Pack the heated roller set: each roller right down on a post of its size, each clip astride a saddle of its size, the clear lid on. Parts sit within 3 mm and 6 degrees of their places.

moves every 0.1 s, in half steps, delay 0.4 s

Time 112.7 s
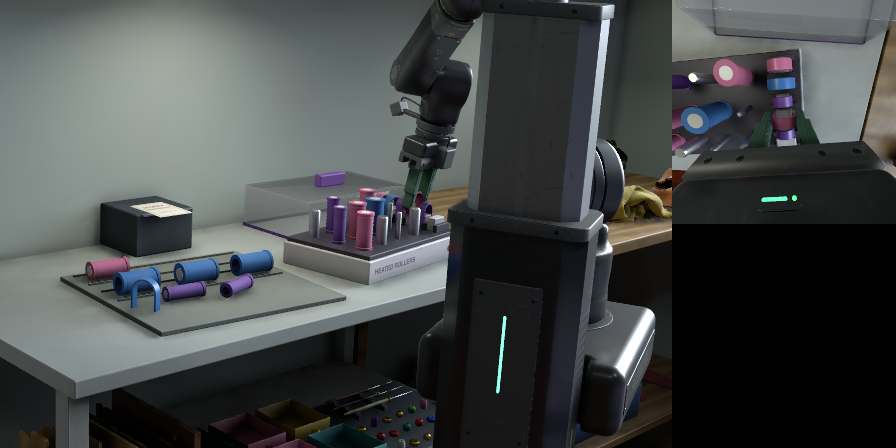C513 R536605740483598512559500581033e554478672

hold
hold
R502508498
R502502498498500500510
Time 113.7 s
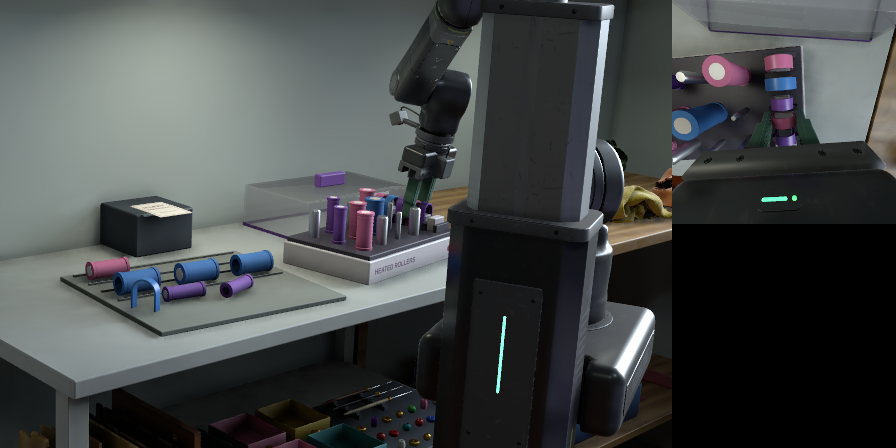C513 R536609740482598512558500581043e553480675

R495438491500502500509
R485418479500506500500
R471412467500510500500
R454426448500516500500
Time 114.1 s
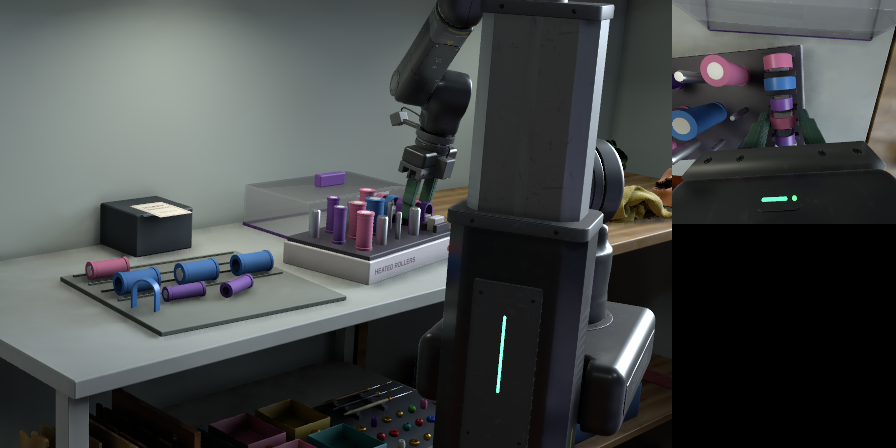C513 R536607740483598512559501581043e553479673

R442448432500522500500
R434474424500524500500
R430494419500524500500
R428508419500526500500
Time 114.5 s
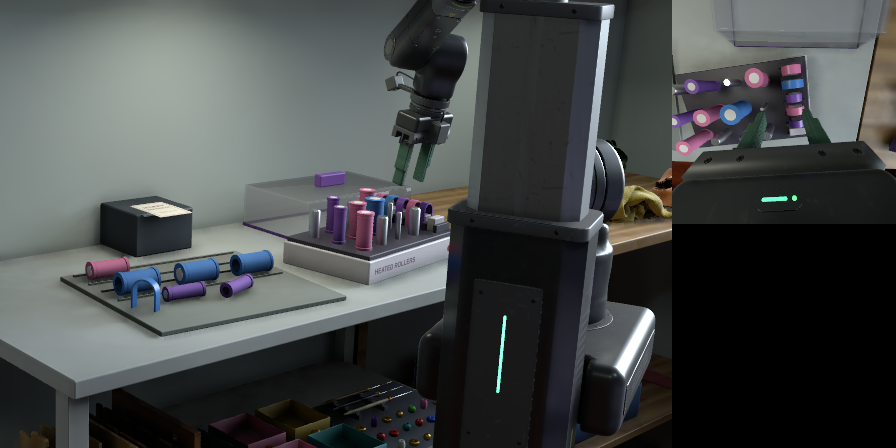C513 R530590733484598513565501576052e555470658

R430512419500526500500
R430514419500526502500
R430514419500526502500
R430514419500526502500
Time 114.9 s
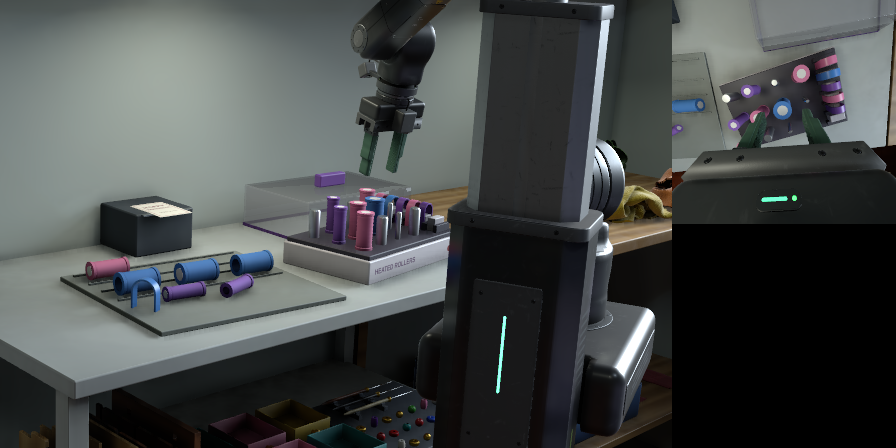C513 R514587716487598517578500562052e551466646

R430514419500526502500
R430514419498526502500
R430514419498526500500
R430514421500526500500
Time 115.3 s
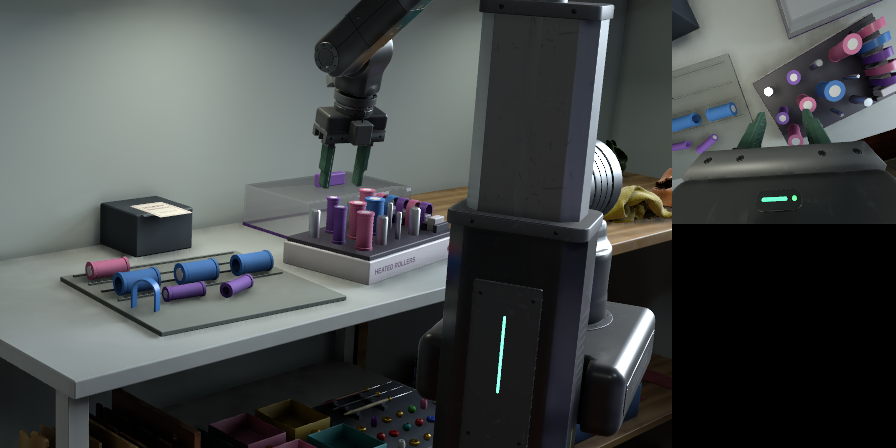C513 R498591698491598519589500546052e544466638

R430514421500526502500
R430514419498526502500
R430514419498526502500
R430514419500526502500
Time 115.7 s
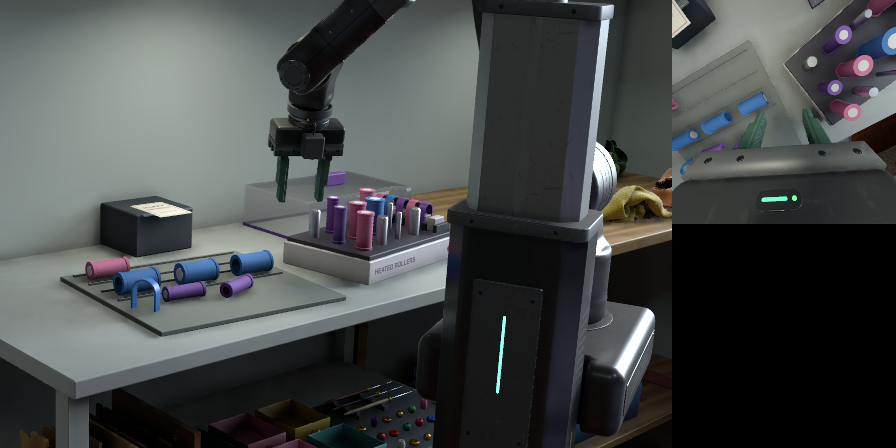C513 R483594681495598521596499528052e535468631

R432514422500526502500
R432514422498526500500
R430514421498526500500
R430514419500524502500
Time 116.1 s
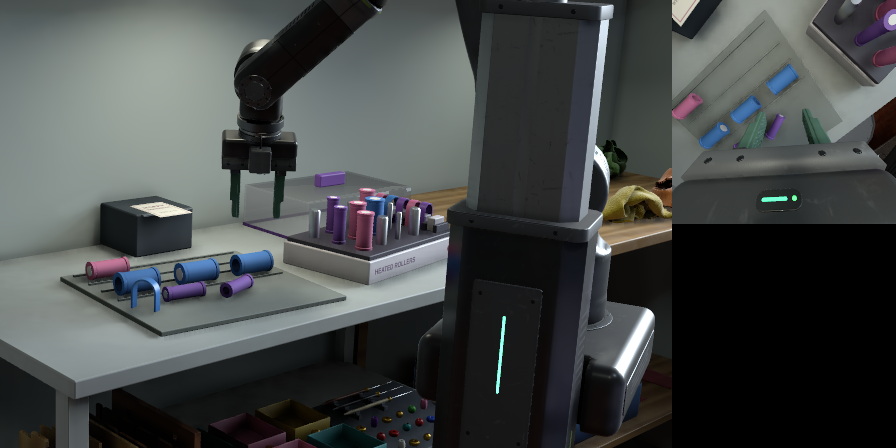C513 R467597663498598521600500508052e525472624

R432516420500524502500
R434518422498524500500
R437520429498524500500
R452522447500518502500
